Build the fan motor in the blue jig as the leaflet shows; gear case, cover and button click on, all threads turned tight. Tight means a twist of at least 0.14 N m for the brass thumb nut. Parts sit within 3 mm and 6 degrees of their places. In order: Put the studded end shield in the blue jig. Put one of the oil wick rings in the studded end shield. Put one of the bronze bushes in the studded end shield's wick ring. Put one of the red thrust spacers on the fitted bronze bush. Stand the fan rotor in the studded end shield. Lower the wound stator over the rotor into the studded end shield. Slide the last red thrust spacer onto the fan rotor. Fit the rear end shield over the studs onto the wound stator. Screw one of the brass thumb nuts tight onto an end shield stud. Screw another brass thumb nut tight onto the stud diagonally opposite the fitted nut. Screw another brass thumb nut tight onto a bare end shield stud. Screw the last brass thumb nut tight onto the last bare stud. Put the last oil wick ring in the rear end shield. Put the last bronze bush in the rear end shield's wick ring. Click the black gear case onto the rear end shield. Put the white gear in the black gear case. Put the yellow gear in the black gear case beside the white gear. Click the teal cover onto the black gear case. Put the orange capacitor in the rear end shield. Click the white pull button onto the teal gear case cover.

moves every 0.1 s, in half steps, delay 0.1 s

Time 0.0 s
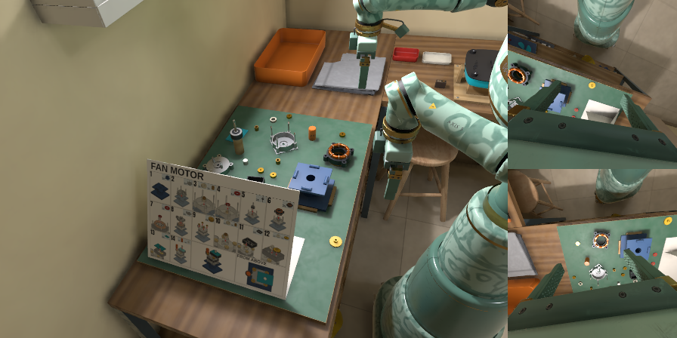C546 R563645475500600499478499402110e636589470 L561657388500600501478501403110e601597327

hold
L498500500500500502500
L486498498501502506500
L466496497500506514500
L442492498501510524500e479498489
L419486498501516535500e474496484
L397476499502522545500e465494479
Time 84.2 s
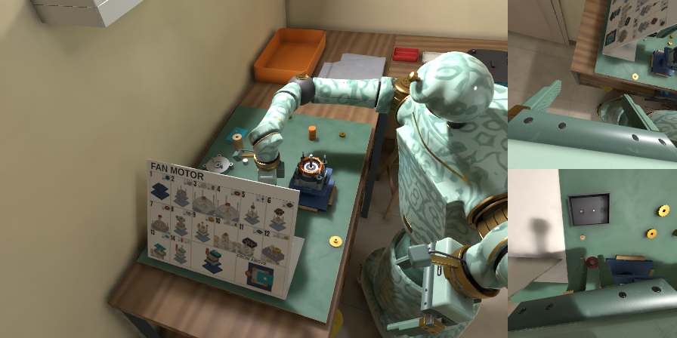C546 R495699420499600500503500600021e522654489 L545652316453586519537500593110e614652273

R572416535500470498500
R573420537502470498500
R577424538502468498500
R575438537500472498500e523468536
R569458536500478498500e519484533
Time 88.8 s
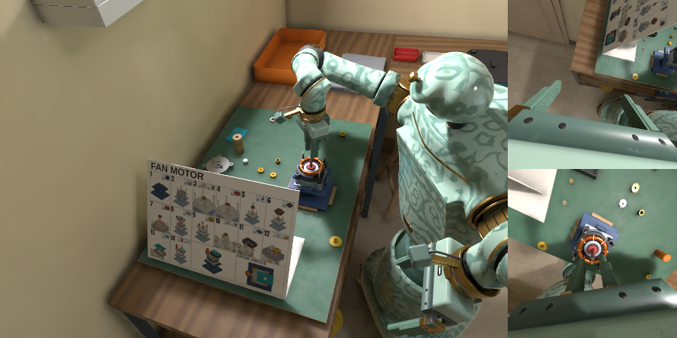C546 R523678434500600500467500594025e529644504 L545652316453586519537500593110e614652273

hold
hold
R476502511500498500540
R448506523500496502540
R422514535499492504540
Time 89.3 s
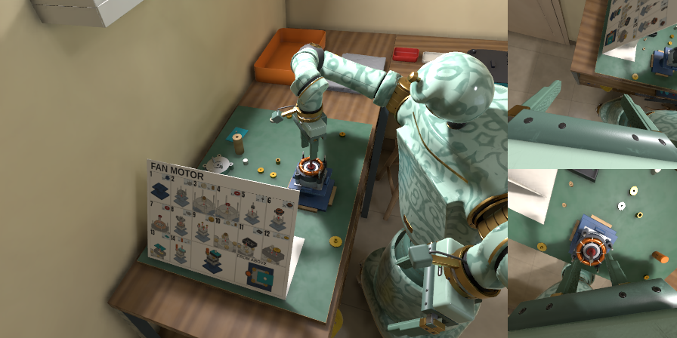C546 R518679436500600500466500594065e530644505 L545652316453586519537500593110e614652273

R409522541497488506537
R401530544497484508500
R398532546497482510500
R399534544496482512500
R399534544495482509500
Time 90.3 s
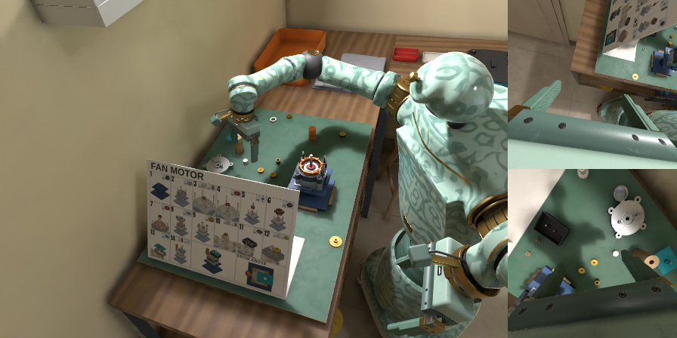C546 R469695457490599491440501580102e530652509 L545652316453586519537500593110e614652273

R403542540495482509500
R410540537495486507500
R422538533497492506500
R448534521499496506500
R477530509499498504500
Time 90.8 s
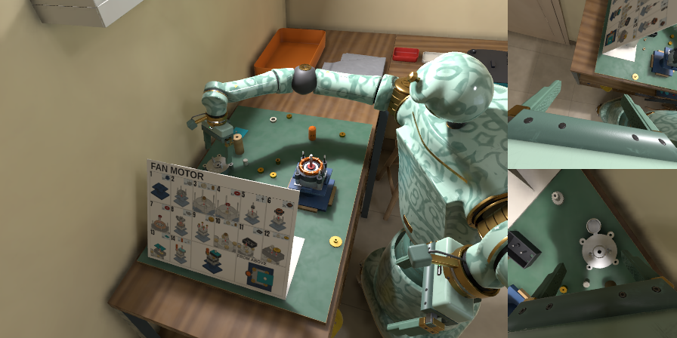C546 R446705467486598485431501573102e524657497 L545652316453586519537500593110e614652273

R492516503
hold
hold
hold
hold
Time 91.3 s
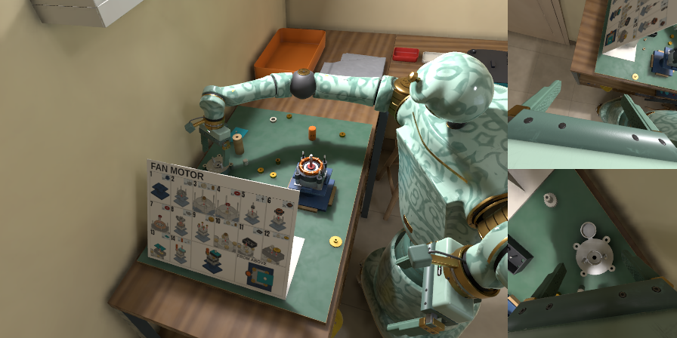C546 R445708467485598485431501572102e523659494 L545652316453586519537500593110e614652273

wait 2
R502516500
R502536502
R501550504
R499552504
R500544502
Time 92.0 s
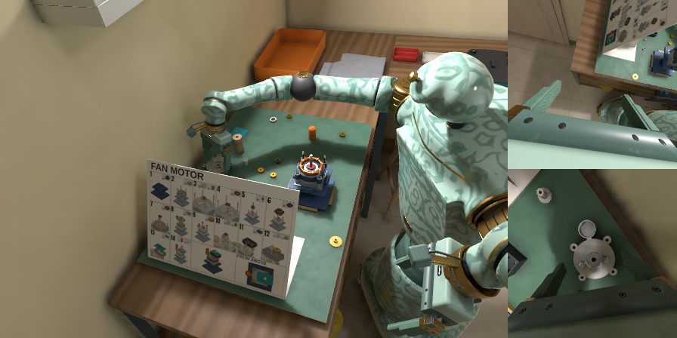C546 R445716468485598485431501572102e523664495 L545652316453586519537500593110e614652273

R502534500
R502518500
hold
R500498500
hold
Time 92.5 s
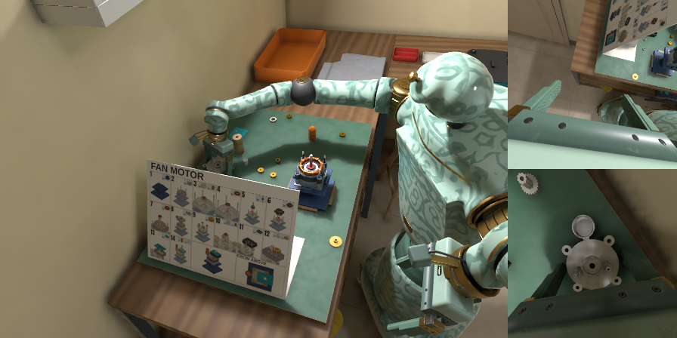C546 R444722468485598485431501572102e523667495 L545652316453586519537500593110e614652273

R500498500500500500460
R502498500500500500460
R502498500500500500460
R502498500500500500490
R502494500500500500490
R506472499500500500490
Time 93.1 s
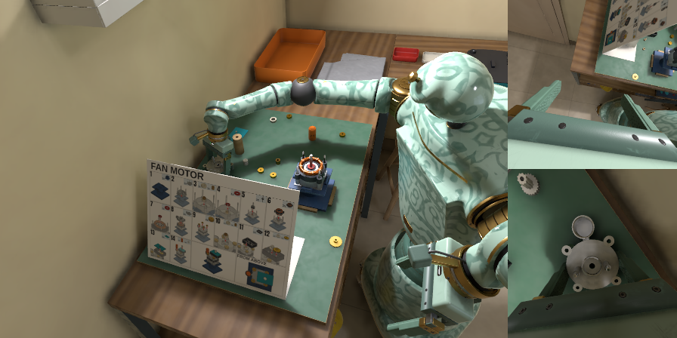C546 R444722468485598485431501572083e523667495 L545652316453586519537500593110e614652273

R512446498500498500500
R538424491500494500500
R565418487500488500500
R585422486500484500500
R595430484500482500500
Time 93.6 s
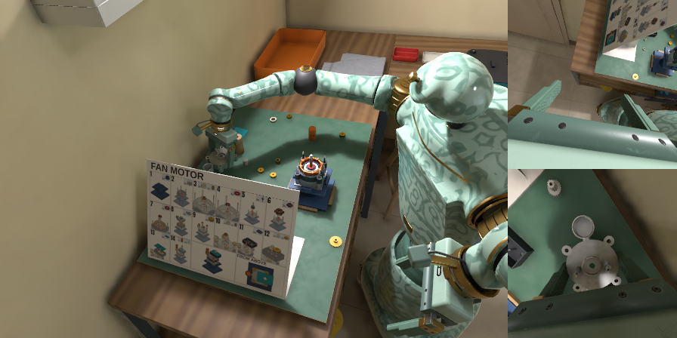C546 R454707466485598485427500568083e528658507 L545652316453586519537500593110e614652273

R600436482498480498500
R602440480498480498500
R602444480500480498500
R604446481500480498500
R604450479500480498500
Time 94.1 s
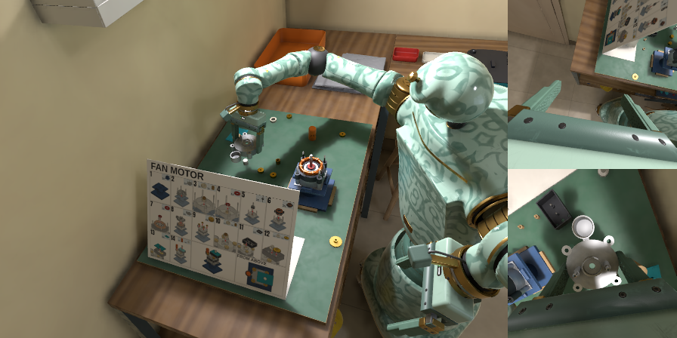C546 R477693462488598483417499556083e537653519 L545652316453586519537500593110e614652273

R606450479500480498500
R606454479500480498500
R606456479498480498500
R604462479498482498500
R598468482500486500500
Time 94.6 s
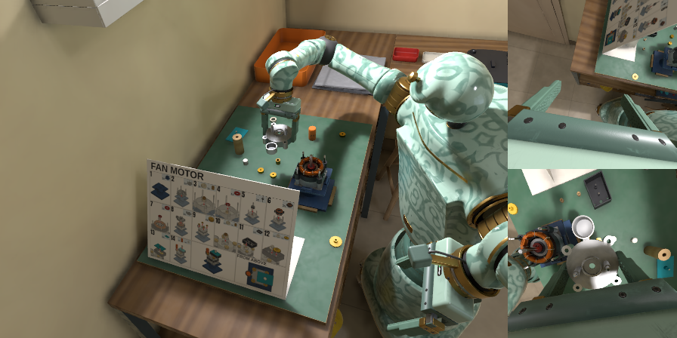C546 R506680456491598481408500539083e546649527 L545652316453586519537500593110e614652273

R573484486500492500500
R544498492
R521502495
hold
R502498500
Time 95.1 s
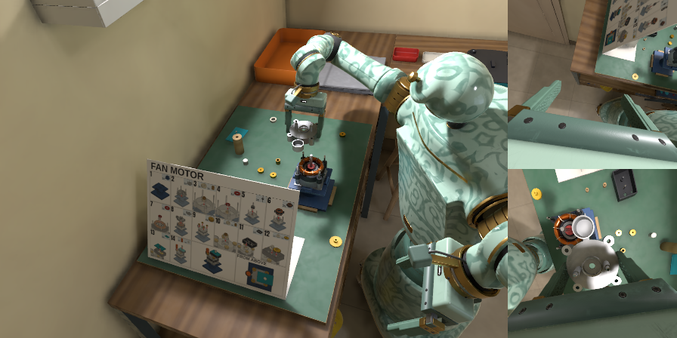C546 R520678454492598481406499535083e548648529 L545652316453586519537500593110e614652273

hold
hold
hold
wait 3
R505498480
R508498459
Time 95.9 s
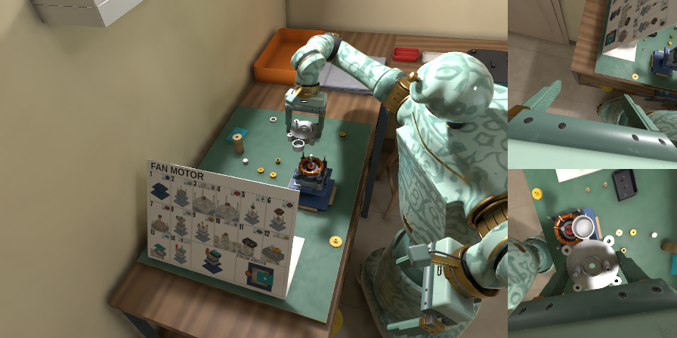C546 R520678453492598481406500535083e547648528 L545652316453586519537500593110e614652273

R510498443
R511498439500500498500
R511498439
R511502441
R509514455
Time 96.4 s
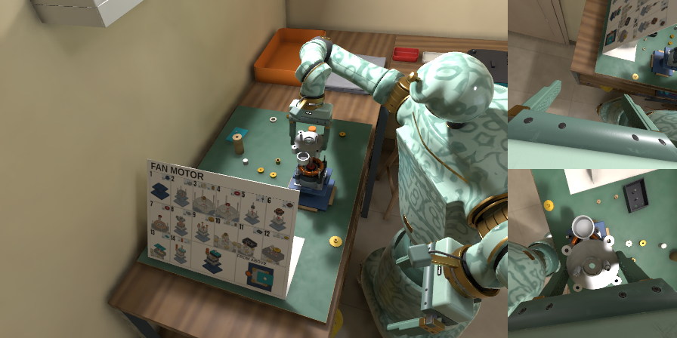C546 R522678439493598481406500535083e539646519 L545652316453586519537500593110e614652273

R506526473
R503530490
R502526498
R500518500
R500514500
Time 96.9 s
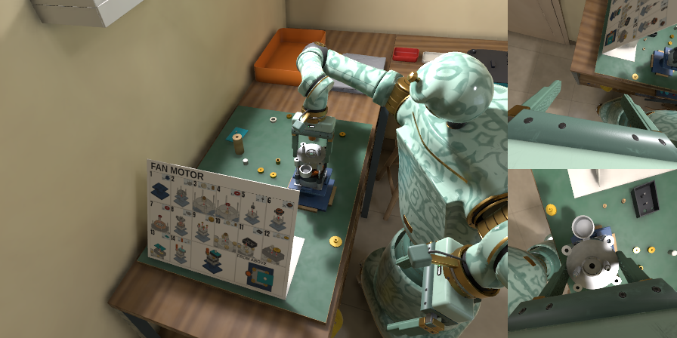C546 R523685434493598481406500535083e534649514 L545652316453586519537500593110e614652273

R502512500
R502510502
R502506500
hold
hold
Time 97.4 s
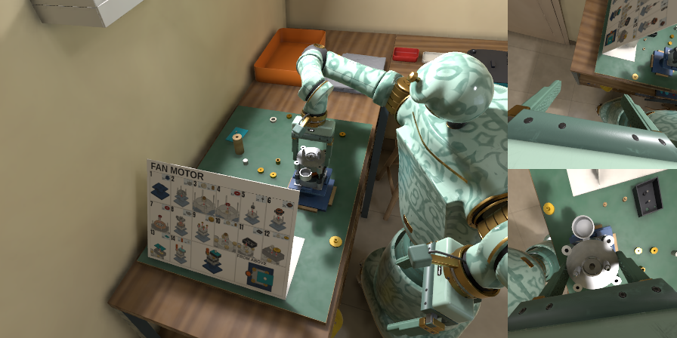C546 R523687434493598481406500535083e534650515 L545652316453586519537500593110e614652273

hold
R500512500
R500526500
R502530500
R502522500
R502510500
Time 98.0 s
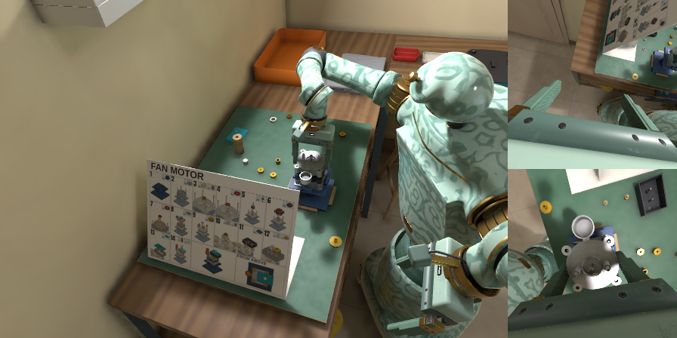C546 R523692434493598481406500535083e534653515 L545652316453586519537500593110e614652273

hold
hold
hold
R500500500500500500510
hold
hold
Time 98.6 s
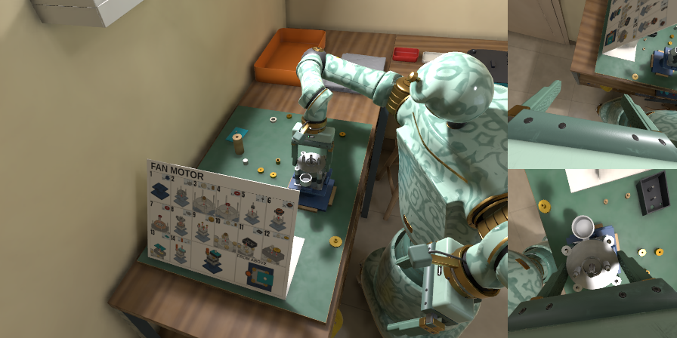C546 R523693434493598481406500535093e534653515 L545652316453586519537500593110e614652273

R502500500
R502498500
R502482500
R500464500
R500446500
R502432500
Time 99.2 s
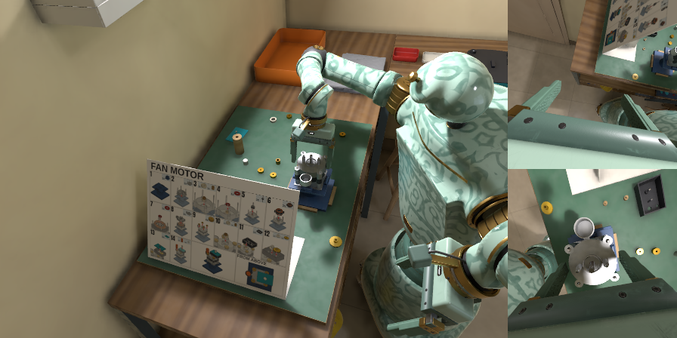C546 R523689434493598481406500535093e534652515 L545652316453586519537500593110e614652273

R502424500
R502430498
R500448498
R500466500
R502484502
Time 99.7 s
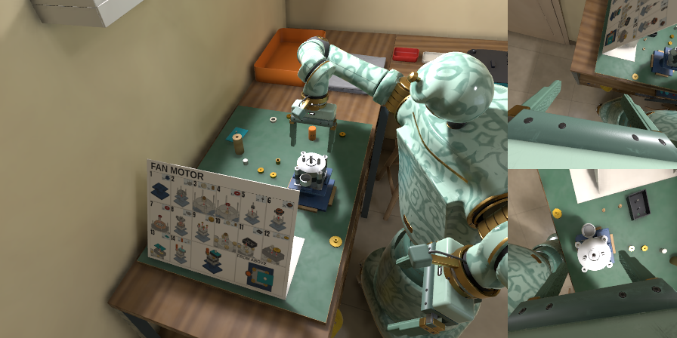C546 R523672434493598481406500535093e535643513 L545652316453586519537500593110e614652273

R502494500
hold
hold
B500500499
B497502490
B492505473
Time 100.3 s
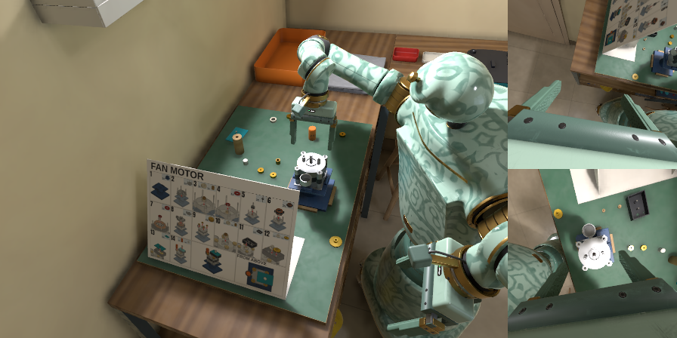C546 R523671434493598481406500535093e536641513 L545652316453586519537500593110e614652273

B487508454
B484510442
B483511439
B484510444
B487508455
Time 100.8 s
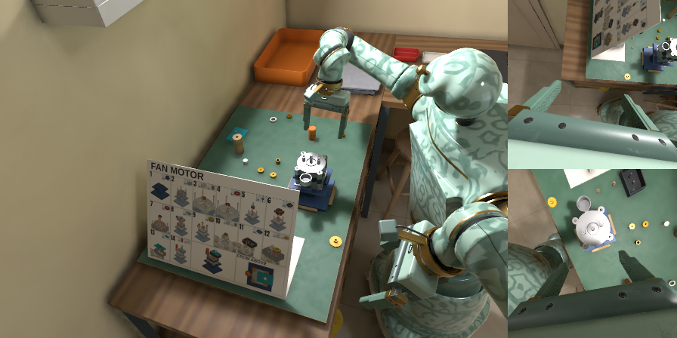C546 R534671448490598482413500549093e559641523 L538652328457586526551500586110e599652274

B492505472
hold
R498500500
hold
hold
